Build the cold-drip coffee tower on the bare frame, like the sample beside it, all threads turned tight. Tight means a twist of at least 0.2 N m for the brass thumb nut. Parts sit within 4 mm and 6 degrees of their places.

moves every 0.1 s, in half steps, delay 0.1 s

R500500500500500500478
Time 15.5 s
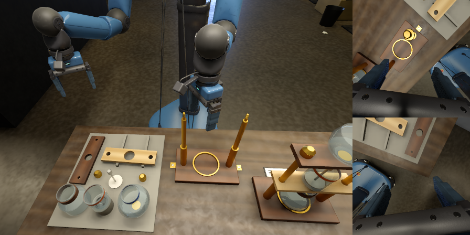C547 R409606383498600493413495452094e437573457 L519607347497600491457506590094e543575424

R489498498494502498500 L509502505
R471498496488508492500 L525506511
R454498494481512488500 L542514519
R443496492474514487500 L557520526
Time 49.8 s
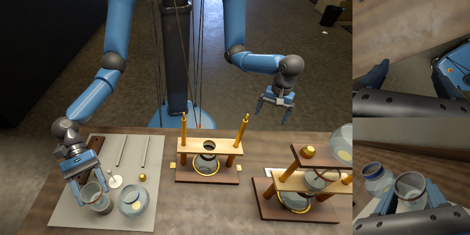C547 R440632296548542423415500447058e435600417 L596645381501600491420506559094e569613457

R512436513
R524444527
R542458546500498500500
R558468562499496499500
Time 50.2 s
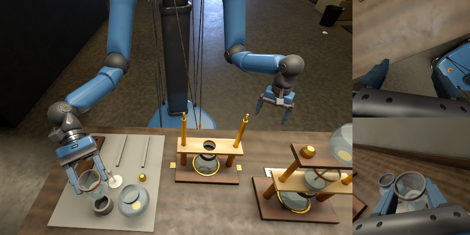C547 R445620302548543424415500447058e439604423 L596645381501600491420506559094e569613457

R566472570499496499500
R568472571
R569472572500496500500
R571472571
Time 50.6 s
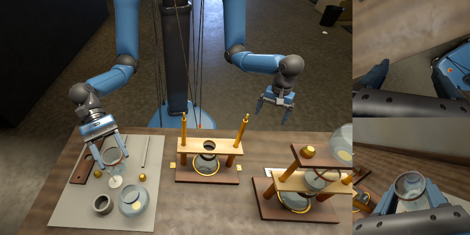C547 R460614318550543425417500445058e445612437 L596645381501600491420506559094e569613457

R572472567
R575472566499496499500
R575470566
R576470562500496500500
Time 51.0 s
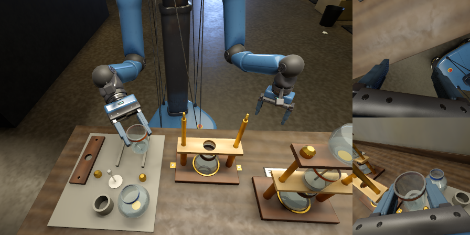C547 R476608332551542425418500443058e450616449 L596645381501600491420506559094e569613457

R580472558
R583476555
R588480549501498499500
R592484541500496500500
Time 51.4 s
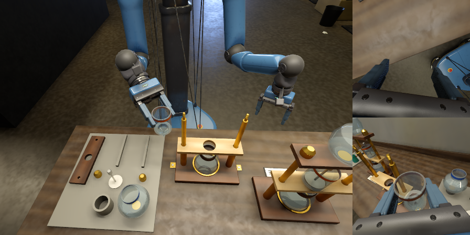C547 R495603344552543426418500442058e454618456 L596645381501600491420506559094e569613457

R597490532499496499500
R598494520499496499500
R592498499500496500500
R582502474
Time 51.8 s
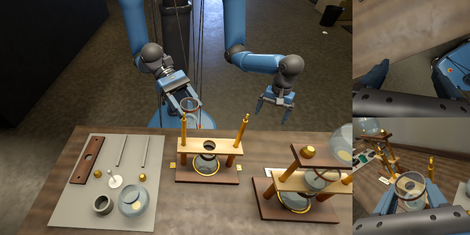C547 R516601348554542427420500440058e458617454 L596645381501600491420506559094e569613457

R564508449
R544510435
R526508440
R513504458
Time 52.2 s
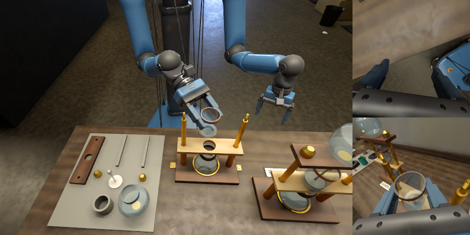C547 R527603336555542428420500440058e464614443 L596645381501600491420506559094e569613457

R503500479
hold
hold
R499500501
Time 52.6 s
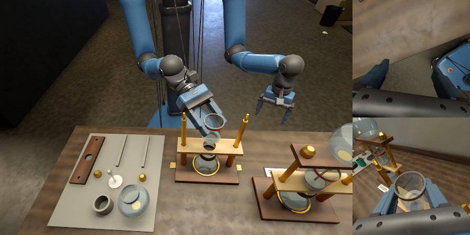C547 R527603333555542428420500440058e465613441 L596645381501600491420506559094e569613457

hold
R500508500
R499516501
R499522501
R499524501
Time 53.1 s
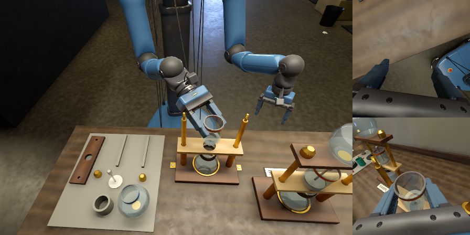C547 R527606333555542428420500440058e465613442 L596645381501600491420506559094e569613457

R500524500
R500524500
R501522501
R500520503
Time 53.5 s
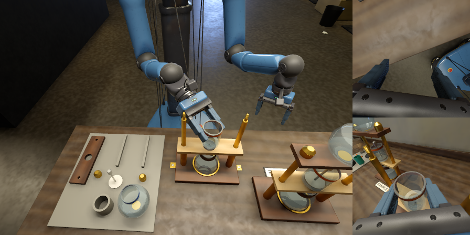C547 R527612333554542428420500440058e464614444 L596645381501600491420506559094e569613457

R499518501
R499516501
R500510500
hold
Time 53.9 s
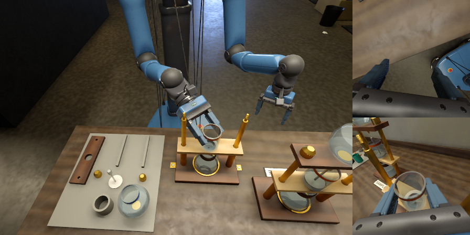C547 R527615333554542428420500440058e463614445 L596645381501600491420506559094e569613457

hold
R500500500500498500514
hold
R500500500500500500500
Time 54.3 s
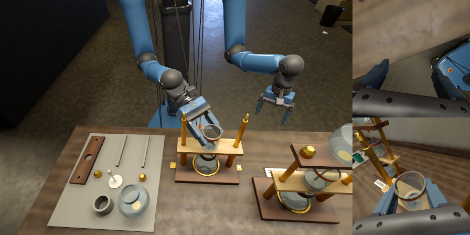C547 R527616333555542428421500439059e463614445 L596645381501600491420506559094e569613457

hold
R497498503
R487494518
R478488534
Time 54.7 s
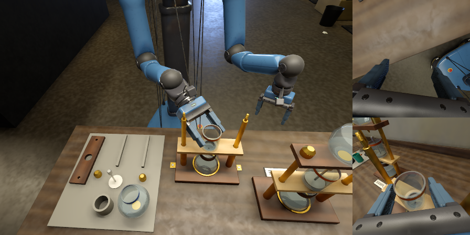C547 R526616335555542428421500439072e463615446 L596645381501600491420506559094e569613457

R476482551
R478482561
R475486553500502500500
R465494536500504500464
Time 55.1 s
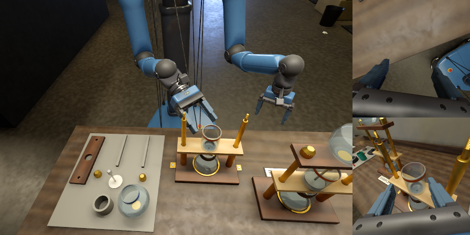C547 R521612346555542427420500440072e458617456 L596645381501600491420506559094e569613457

R443506513500508500500
R419516492500510500500
R407520479500510500500
R400524471500512500500
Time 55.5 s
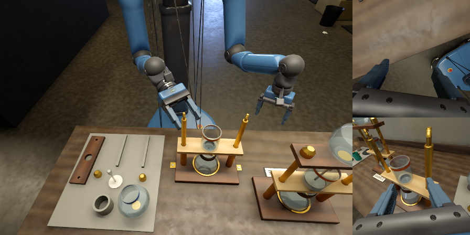C547 R505615346550542424416500445051e454618462 L596645381501600491420506559094e569613457

R403528465500510500500
R407528460500508500500
R408528456500508500500
R408530456500508500500
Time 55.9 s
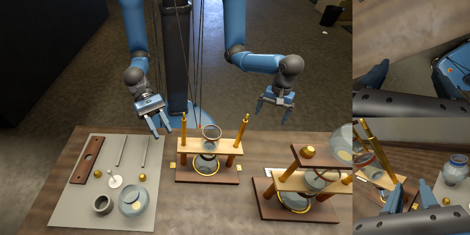C547 R484621338545542421413500451036e452618461 L596645381501600491420506559094e569613457

R407530457500508500500
R405528459501508501500
R407528460501510501500
R406526462499510501500
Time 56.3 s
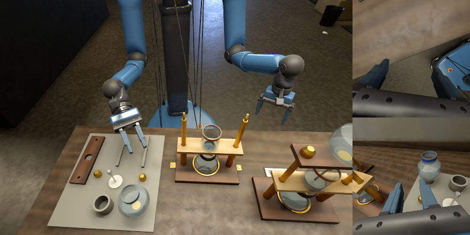C547 R465627329541542419411501455036e450618456 L596645381501600491420506559094e569613457

R409526464499508501500
R416524468500508500500
R436516475500506500500
R457510486501504501500
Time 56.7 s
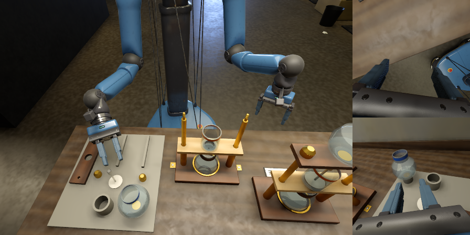C547 R445633321536542416408500461036e445615447 L596645381501600491420506559094e569613457

R478506494501504501500
hold
hold
hold
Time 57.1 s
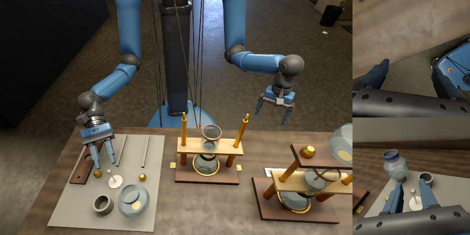C547 R442633321534542416407500462036e445615446 L596645381501600491420506559094e569613457

R504516493
R506532484
R506536484
R506532487
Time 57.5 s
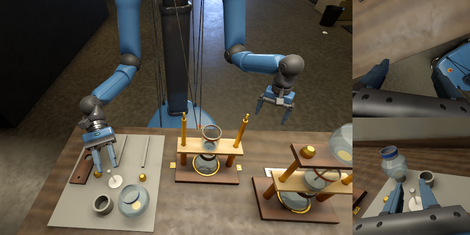C547 R443638318534542416407500462036e445615445 L596645381501600491420506559094e569613457

R504518493
hold
R500500500
R500500500500500500464
hold
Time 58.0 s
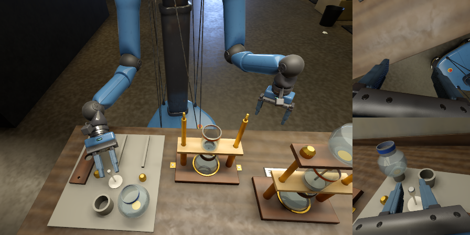C547 R444642317534542416407500462036e444614443 L596645381501600491420506559094e569613457

hold
hold
hold
hold
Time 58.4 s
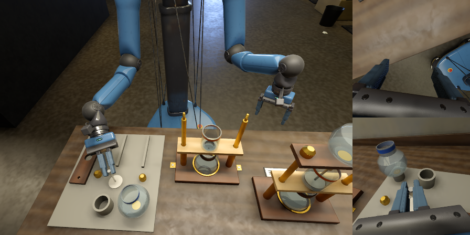C547 R444642317534542416407500462013e444614443 L596645381501600491420506559094e569613457

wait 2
R500478500
R503456503
R516444509500498500500
R531438517500496500500
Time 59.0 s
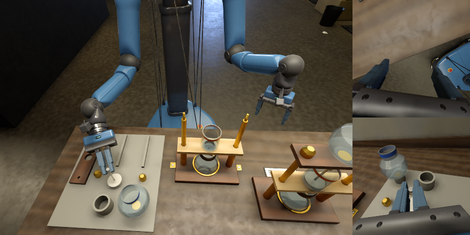C547 R444635317534543416407500462013e445615444 L596645381501600491420506559094e569613457

R554440527499494499500
R573446538499490499500
R583448542500490500500
R583446542500490500500
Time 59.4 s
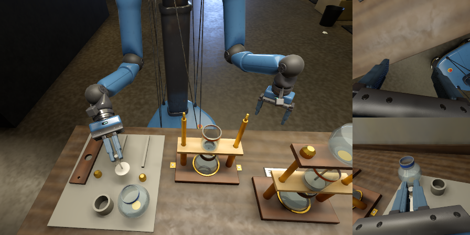C547 R457623324539542418410500457013e449616449 L596645381501600491420506559094e569613457

R583446542500490500500
R583448542500490500500
R583446542499490499500
R582448543499490499500
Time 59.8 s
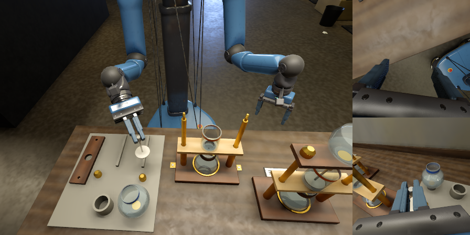C547 R476611333544542421413500451013e452617454 L596645381501600491420506559094e569613457

R582448543500490500500
R585446540500488500500
R584446537500488500500
R586446536501490499500
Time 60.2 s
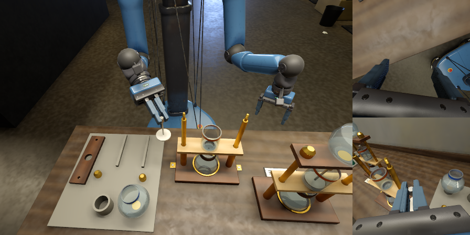C547 R494600342550542424417500445013e455617453 L596645381501600491420506559094e569613457

R588448533501490499500
R588450525500488500500
R582458504500488500500
R575468481499492499500
